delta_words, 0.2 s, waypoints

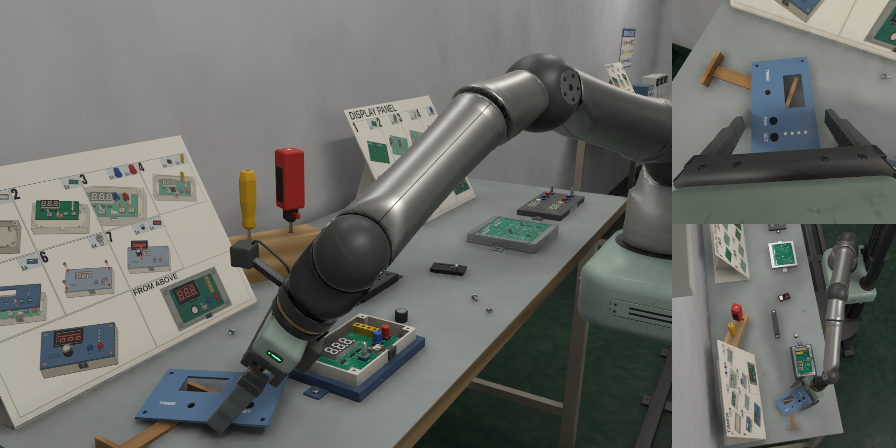R -114 386 661, -58 79 21, 18 -12 98, 109. Base. Camera 422, 0 28 96, 100 0 0

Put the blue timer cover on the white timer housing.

R left 1 down 3 away 1 tipaway 0 close 40
